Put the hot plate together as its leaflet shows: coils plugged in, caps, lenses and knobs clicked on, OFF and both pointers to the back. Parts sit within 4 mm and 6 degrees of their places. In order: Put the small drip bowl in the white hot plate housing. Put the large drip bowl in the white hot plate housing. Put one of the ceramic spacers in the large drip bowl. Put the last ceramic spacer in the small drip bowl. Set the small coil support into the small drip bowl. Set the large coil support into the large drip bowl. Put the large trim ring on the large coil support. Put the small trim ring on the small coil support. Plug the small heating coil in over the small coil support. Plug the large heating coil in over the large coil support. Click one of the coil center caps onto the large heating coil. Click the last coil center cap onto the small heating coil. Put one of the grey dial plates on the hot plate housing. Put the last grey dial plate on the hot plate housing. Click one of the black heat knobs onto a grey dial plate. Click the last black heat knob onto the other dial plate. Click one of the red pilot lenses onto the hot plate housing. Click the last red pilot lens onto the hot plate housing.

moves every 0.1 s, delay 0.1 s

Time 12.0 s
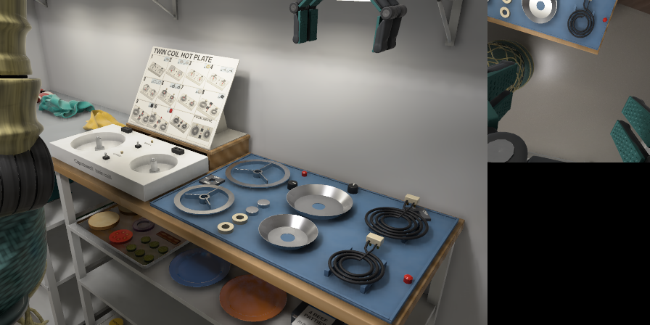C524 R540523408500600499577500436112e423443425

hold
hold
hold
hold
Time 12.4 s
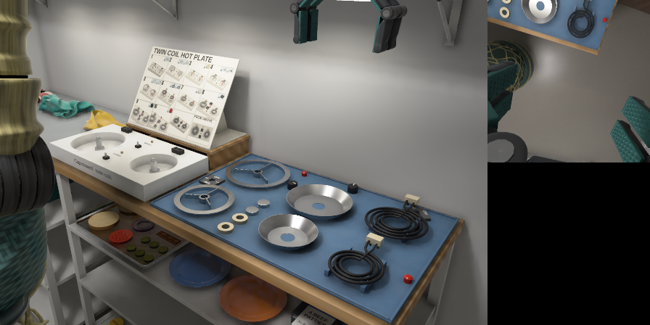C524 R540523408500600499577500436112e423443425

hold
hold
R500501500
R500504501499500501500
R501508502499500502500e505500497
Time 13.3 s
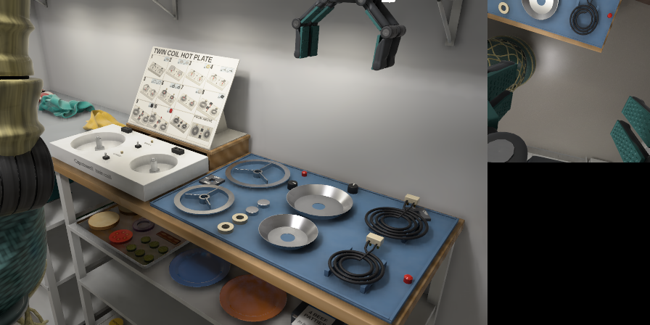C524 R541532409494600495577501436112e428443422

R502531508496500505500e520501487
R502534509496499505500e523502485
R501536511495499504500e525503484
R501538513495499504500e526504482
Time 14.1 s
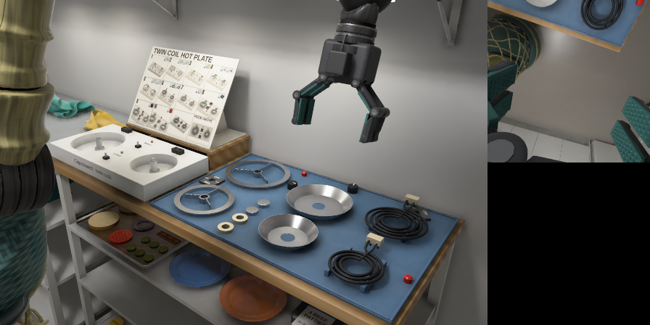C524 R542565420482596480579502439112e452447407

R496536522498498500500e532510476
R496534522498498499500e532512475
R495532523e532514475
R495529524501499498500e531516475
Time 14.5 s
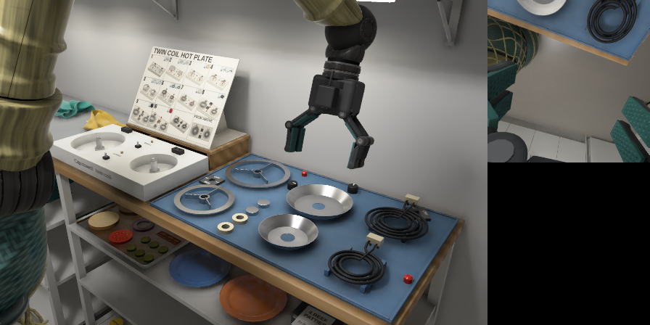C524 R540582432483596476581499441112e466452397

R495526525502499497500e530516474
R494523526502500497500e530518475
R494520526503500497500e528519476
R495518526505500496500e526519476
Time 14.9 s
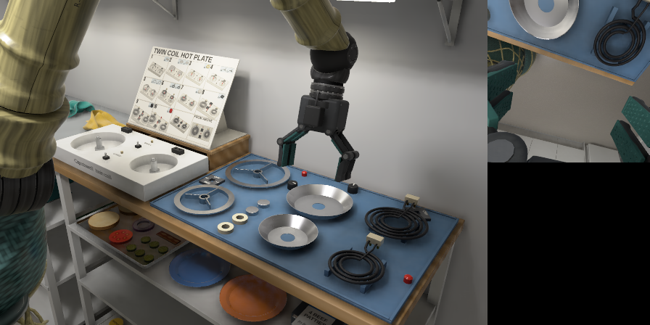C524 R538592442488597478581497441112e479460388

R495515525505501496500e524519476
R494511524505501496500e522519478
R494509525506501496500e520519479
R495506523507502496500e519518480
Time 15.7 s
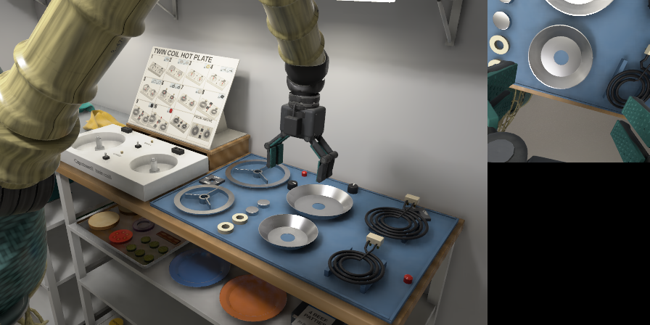C524 R534599462498600494578498438112e495475373

R497500511505501498500e508510490
R497499509504501499500e506508492
R498499506e505506495
R499499504e503503497
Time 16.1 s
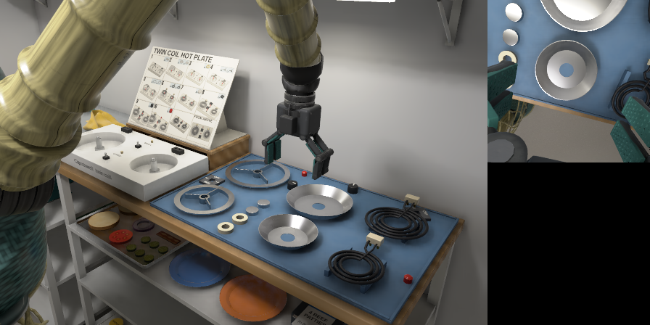C524 R533599466500600500577500436112e498478369

hold
hold
R498491500500500499460
R496484502499500497460
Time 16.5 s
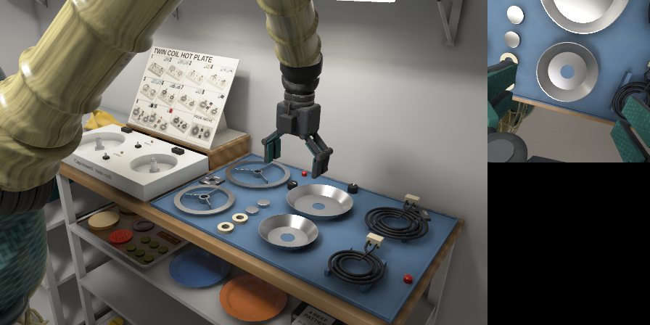C524 R533598466500600500577500436112e498478369

R489494507495500494460
R482509512492500490460e483474548
R479519516490500488460e479472564
R478521516489500487460e475474574
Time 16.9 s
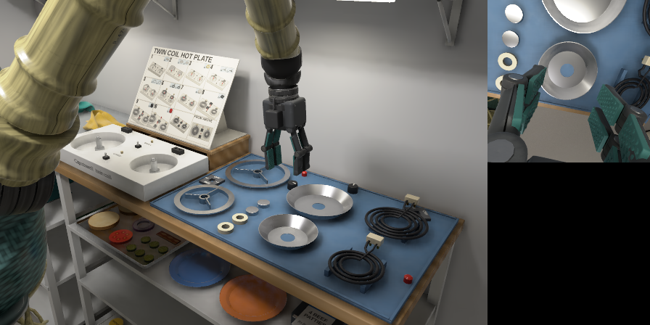C524 R527600471513598489576483437050e490467388

R477522515490500487468
R477522515490500487500
R477521515490500487500
R478521516490500487500e464499582
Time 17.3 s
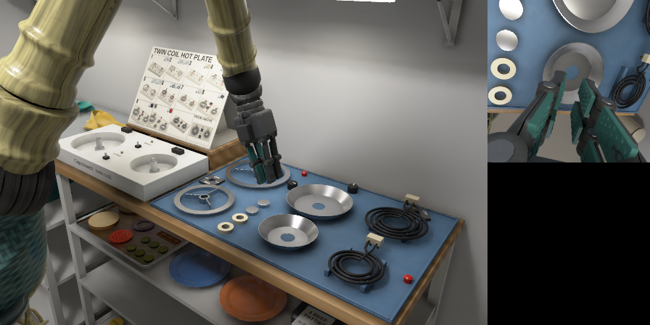C524 R516611478535589472569455443018e475460425

R478522515490500487500e464507580
R479522514490500488500e462513578
R482522512491500489500e466518570
R486522509492500490500e473522560
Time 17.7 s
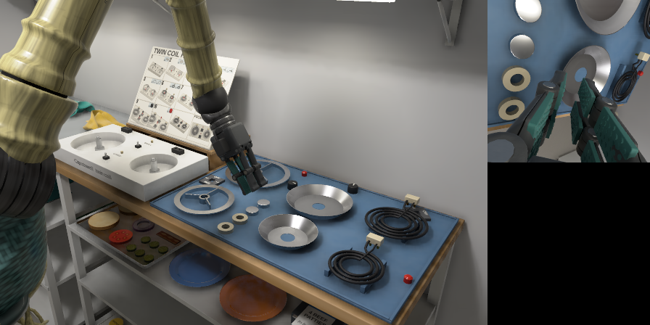C524 R507621484550576459559435451018e460466459

R496520501495500494500e487519539
R505516495e500512518
R506508494500500500500e503505505
Re501501501
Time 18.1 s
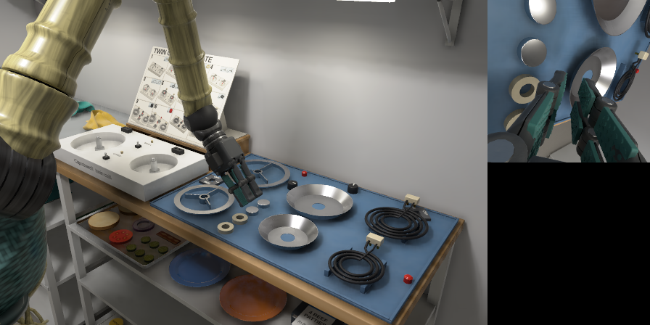C524 R508627483553573457556432453018e457472470

hold
R499499501
R501501499
R505505495
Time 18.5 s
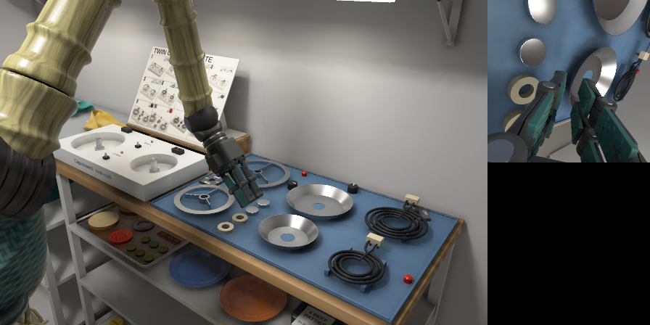C524 R509627483553573457556432453018e457471470

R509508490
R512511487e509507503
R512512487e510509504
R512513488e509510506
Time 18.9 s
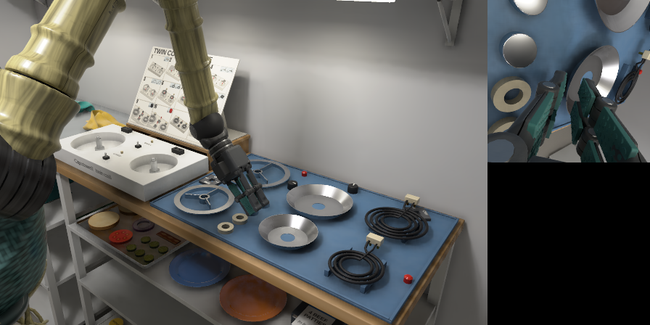C524 R513631478553573457556432453018e460474472

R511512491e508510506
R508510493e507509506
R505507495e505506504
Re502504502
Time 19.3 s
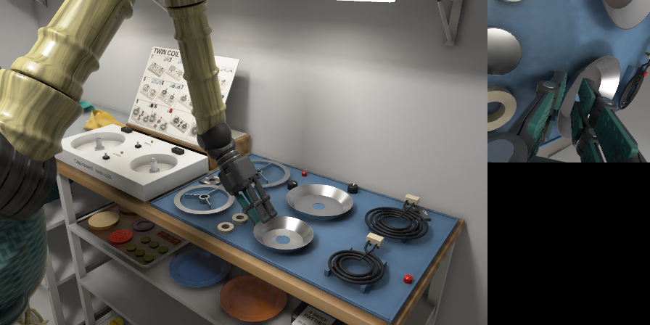C524 R517636474553573457556432453018e464478474

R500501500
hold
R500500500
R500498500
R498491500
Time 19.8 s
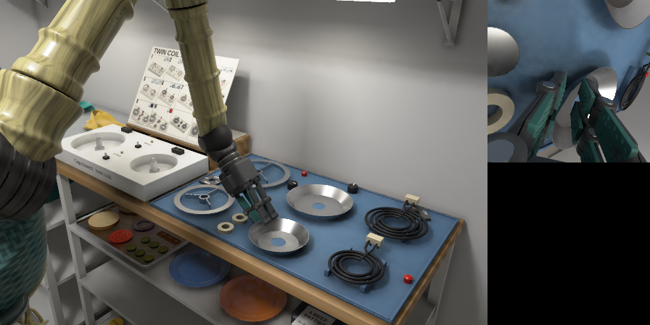C524 R517636474553573457556432453018e464478474

R495484499
R486484498e489487491
R477489498e486490496
R477495498499500499500e486494500
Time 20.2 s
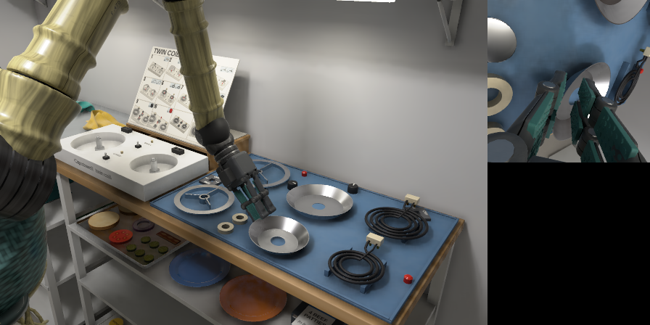C524 R513631474553573457556432453018e459472471

R482499498e490498502
R490500499e495499501
Re499499500
hold
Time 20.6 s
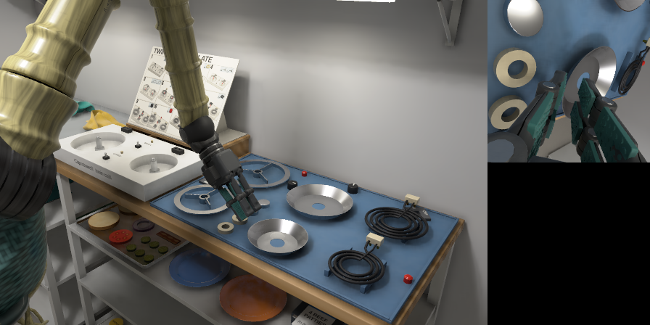C524 R506630473554572457556431454018e455472471

hold
R503505495
R506510491
R507512491
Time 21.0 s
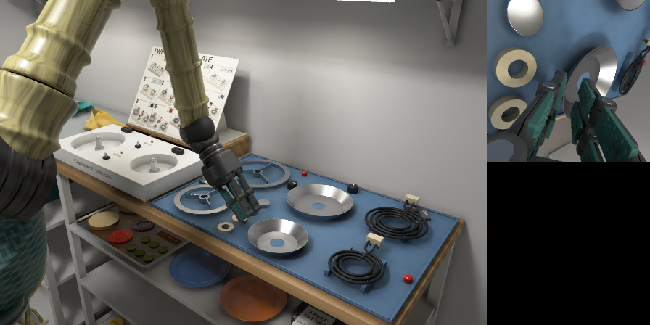C524 R507631472553573457556431454018e457474473

R507511492
R506508494
R504506496
R502503498
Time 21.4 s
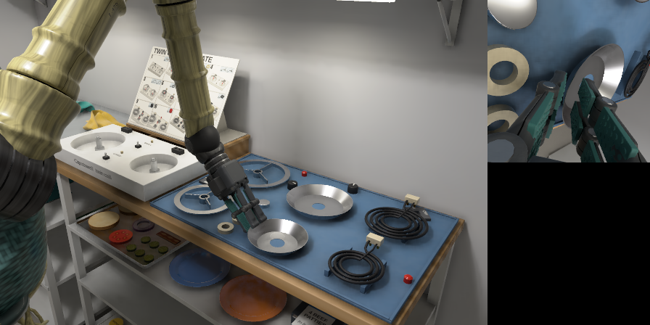C524 R510636468553573456556431454018e459477475

hold
hold
hold
R500500500500500501482
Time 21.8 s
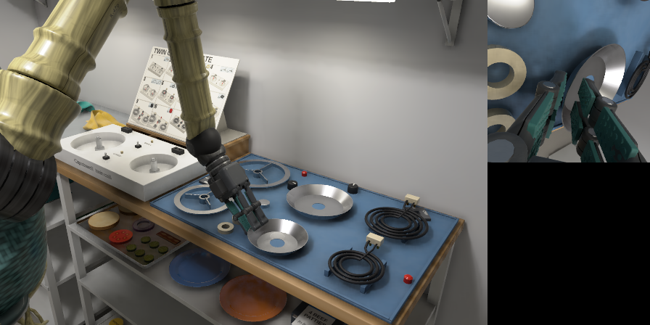C524 R511636468553572457556431454018e459477476

hold
hold
hold
R499498501
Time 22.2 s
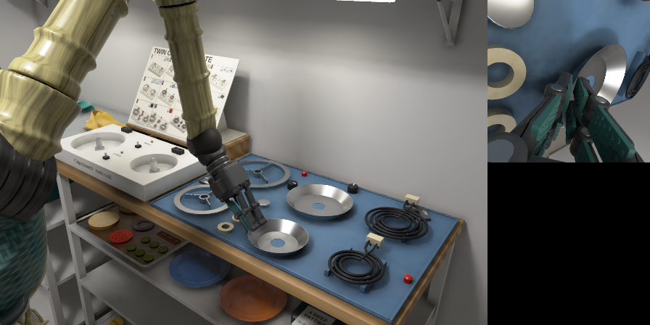C524 R511636468553573457557432454006e459477475

R498490502e498492492
R495481504e495485485
R484481514501500500500e490485487
R473484525501500501500e486488493
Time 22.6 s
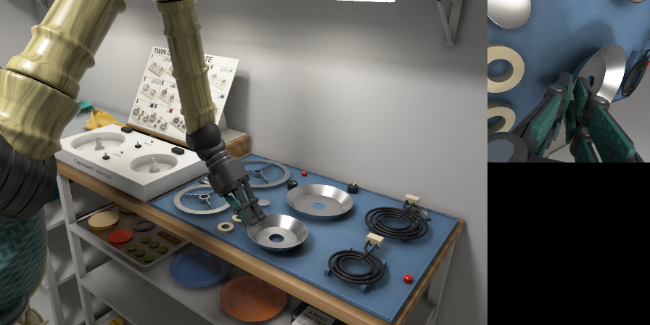C524 R509631470553573457557432453006e457471470

R467488532500500502500e485492498
R464490535501500502500e486494500
R464491535502500502500e488496501
R464491535e489497502
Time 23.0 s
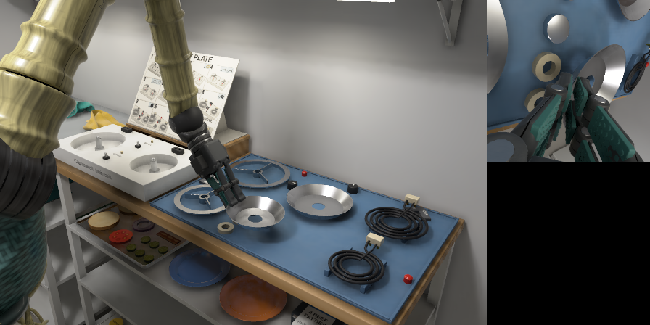C524 R494626484551575458558434452006e450468470

R463491536501500502500e489499504
R463491537501500502500e488499505
R464491536502500502500e489500505
R463491535502500502500e490501506
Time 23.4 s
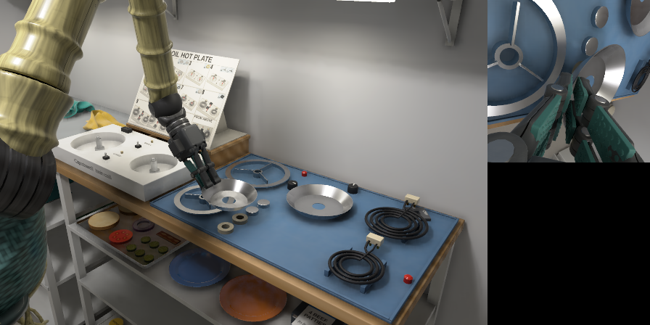C524 R478622500550577460560436451006e445468472

R463491535501500502500
R464492536501500503500
R463491537502500503500e490504509
R463491535e490505509
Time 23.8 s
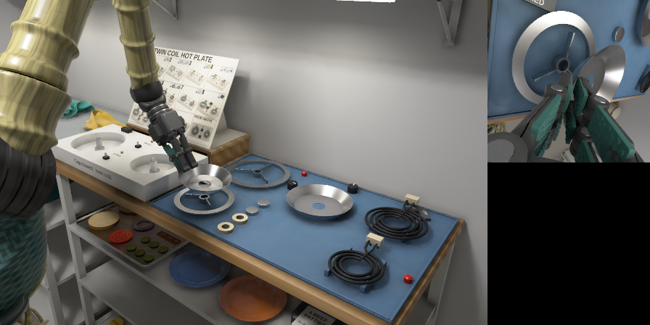C524 R462617516547580462562440450006e439469475

R463491535501500502500e489506511
R464492536502500502500e488506512
R464492536502500502500e500509512
R464491535501500502500e509513513
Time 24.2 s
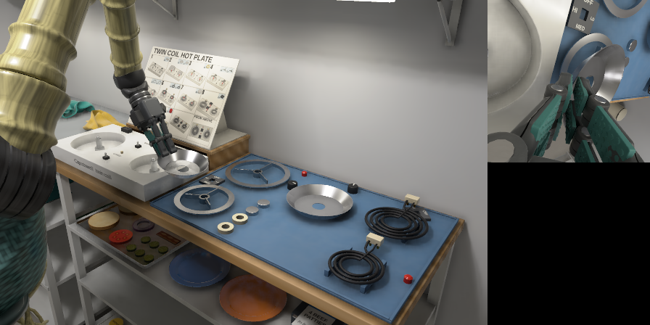C524 R446613532545582464563442448006e436472481

R465491535501500502500e501512514
R465492534502500502500e493512515
R465495532e502517517
R471500528501500501500e506519518
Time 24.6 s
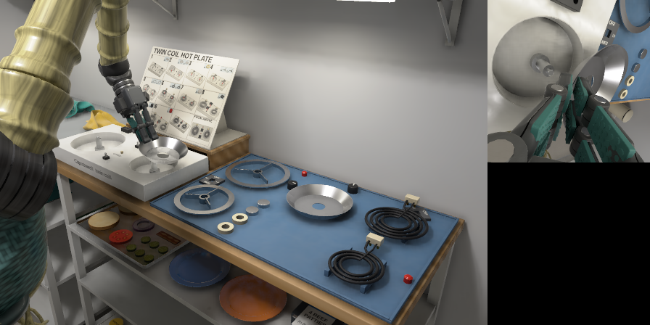C524 R430609547543584465565445447006e436478487

R484509517e504516515
R494515507501500501500e509514511
R498511501e509509506
hold
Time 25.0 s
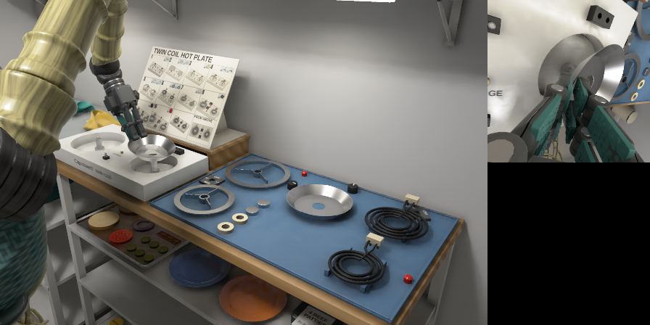C524 R423614554541585466566447447006e439484493

hold
hold
R501507500
R502514501499500499500
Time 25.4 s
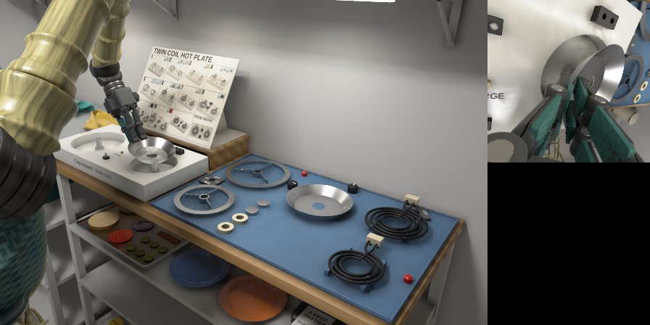C524 R423614554541585467566447446006e439485493

R501516501e510515509
R500515500e521518508
R501514499e514514507
R501512499
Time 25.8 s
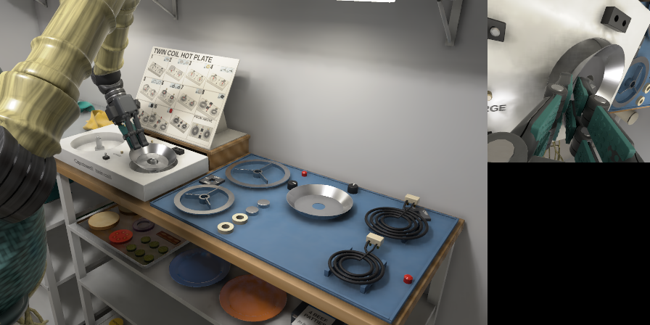C524 R424621554542584466565446447006e444491497

R500509499
R501505499
R502502499
R501500499
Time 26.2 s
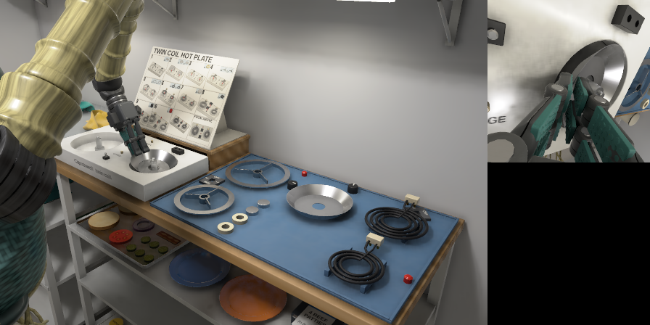C524 R424625553542584466565446447006e444493498

R500500499500500500500
hold
R500500500500500500514
R500499500500500500507
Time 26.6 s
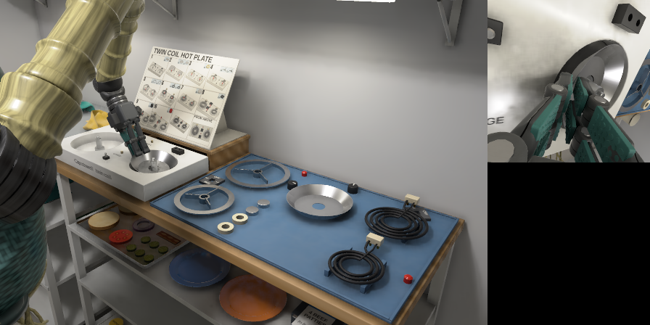C524 R424625553542584466565446447006e444493498

hold
R500500500
R500499501
R497492503
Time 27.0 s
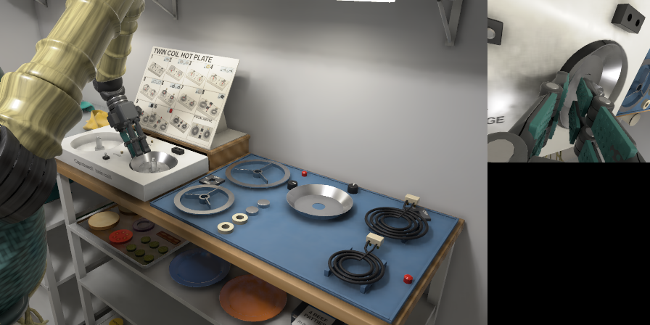C524 R424625553542584466565446447013e444493498

R493482505
R494472504e498488491
R500469500500499500500e503485487
R520480489499495499500e511485483
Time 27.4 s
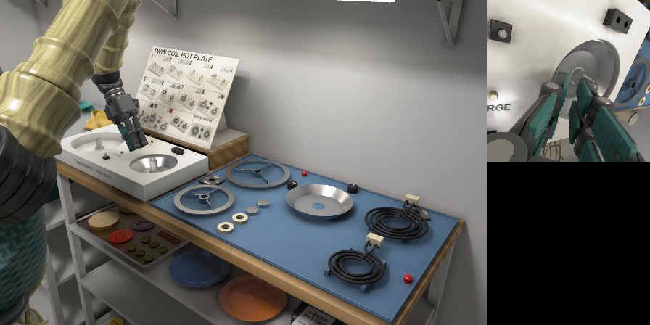C524 R423614555542584466566446447013e444487494

R537496477498491498500e519487480
R546504472498489498500e523488478
R547505472499489498500e523488478
R546504473499490498500e522488478
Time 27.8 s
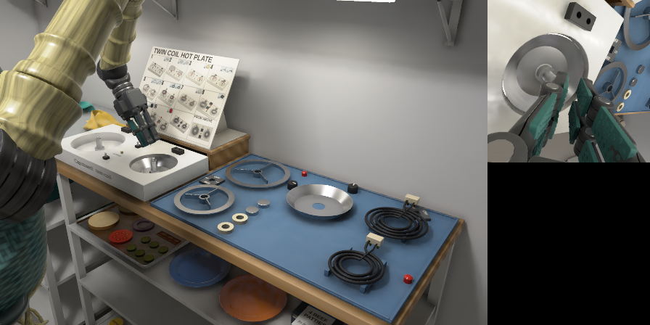C524 R439614545548583471571444457013e453482484

R546504472499490497500e521489477
R547505471499489497500e520490476
R546505472499489497500e520491476
R546504473499490497500e519491476
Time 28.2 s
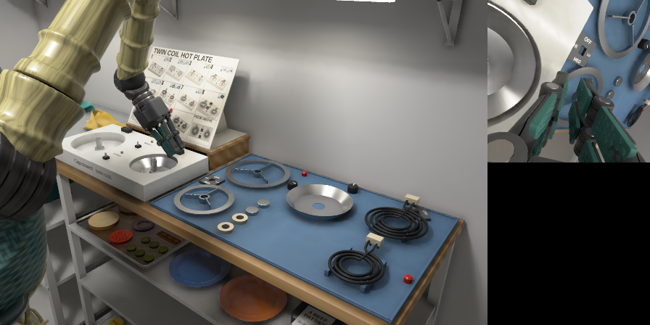C524 R460616533555581478575441470013e463477473

R546504473499490497500e519492475
R546505472499489497500e519493474
R546505472499489497500e519493474
R546504472499490497500e519494473
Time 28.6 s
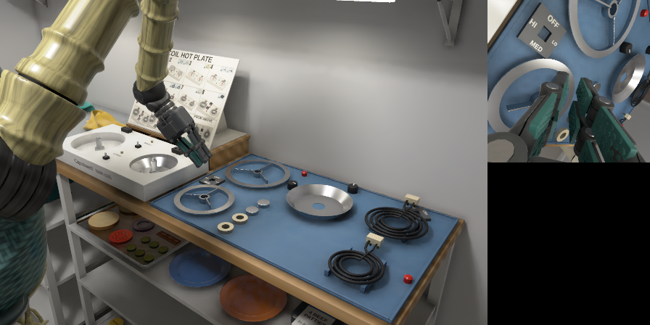C524 R480618520561578487576437483013e472474462

R546504472500490497500e520495472
R546504473500489497500e520497471
R546504473500489497500e521498470
R546505472500490497500e522500468
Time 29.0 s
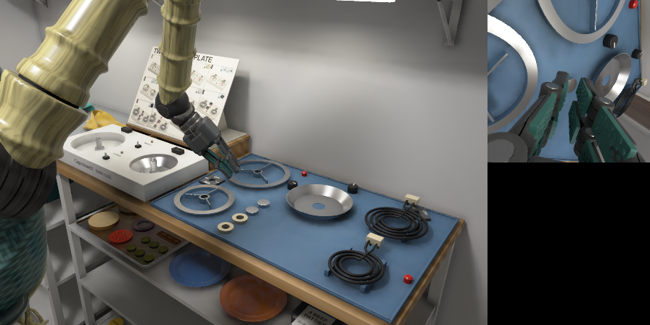C524 R501620508565576497576435496013e482473449

R546506473500490497500e524503468
R543510480500492498500e525508475
R537515487500494498500e524513485
R528517495
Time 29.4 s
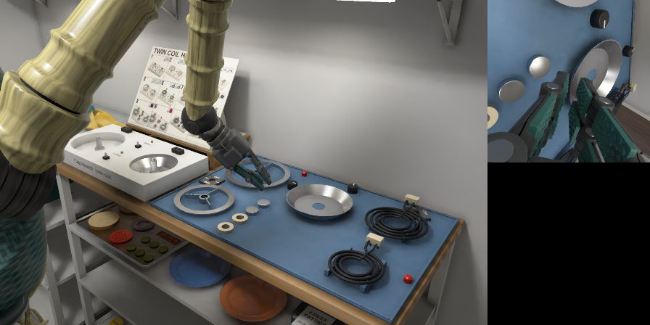C524 R520624497567574506574433506013e492476437

R519515500
R509509501
hold
hold
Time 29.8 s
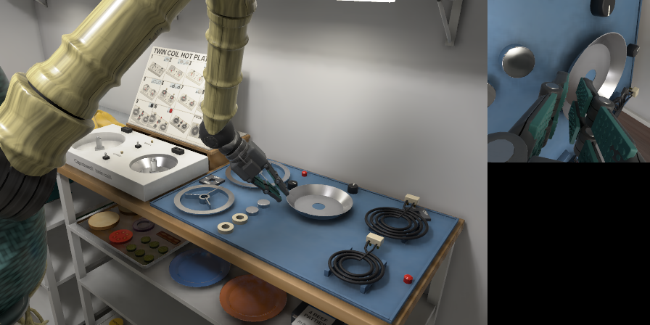C524 R527630497568573507573432508013e496480438

hold
hold
hold
R505505501500500500505
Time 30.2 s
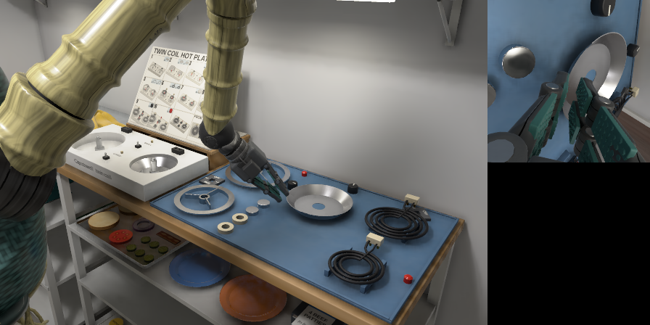C524 R527630497568573507573432508013e496480438

R509510502
R511513502
R511511502
R508509501
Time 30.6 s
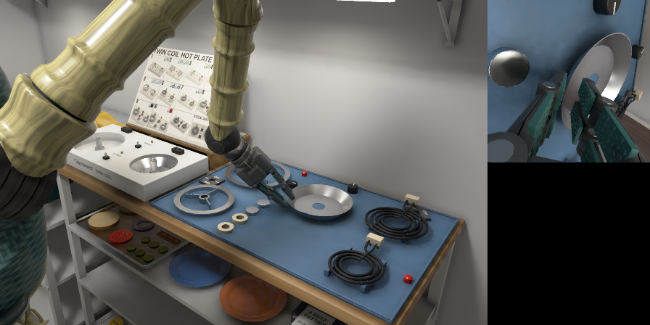C524 R532635497568573506573432508018e499485440

R505506500
R503503500
hold
hold
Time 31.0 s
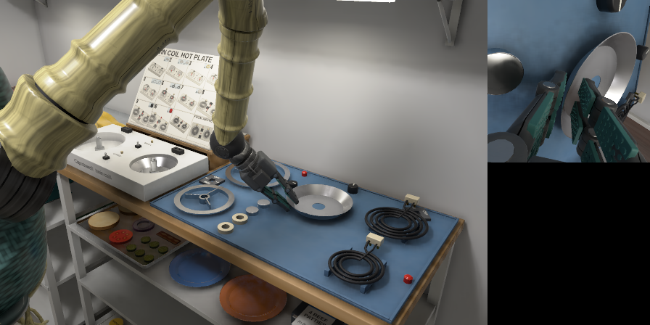C524 R533637497568573507573432508018e501486441

hold
hold
R500500500500500500482
hold
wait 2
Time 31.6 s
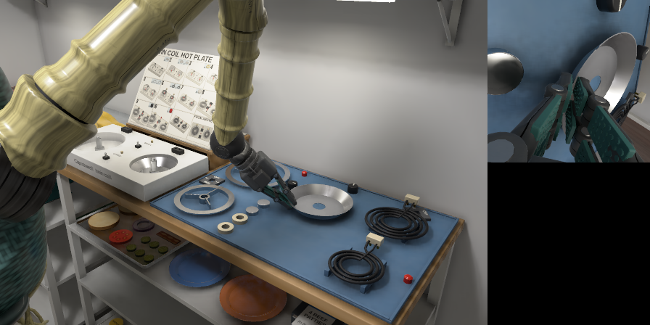C524 R533637497568573507573432508005e501486441

hold
Re510506490
Re518511481
R500500500e520513479
Re519514479
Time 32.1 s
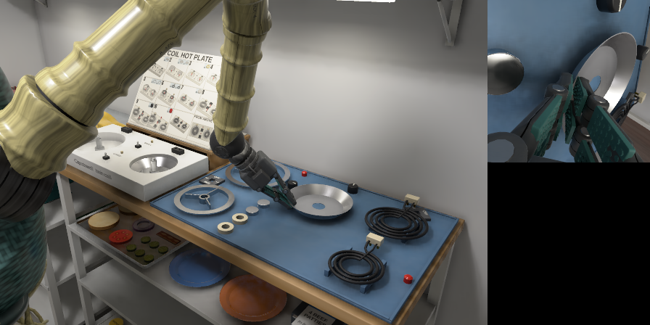C524 R533637497568573507573432508005e507490434

Re519514479
Re518515480
Re518516480
R500496499e514512481
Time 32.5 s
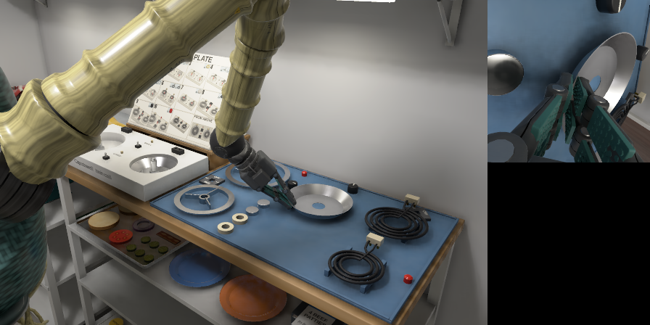C524 R533637498568573507573432508005e515497426

R500486500e504499483
R496475501500499500500
R487466503
R476465506500498500500
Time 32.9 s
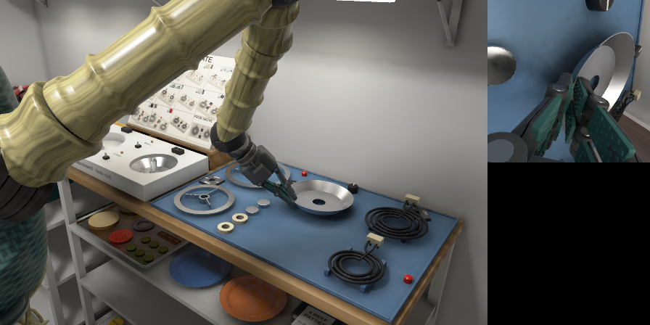C524 R532629498567574507573432508005e513492419

R463476509500497500500e484481505
R453487511500496500500e485487517
R449493512499496501500e485490524
R448494513499496501500e484491526
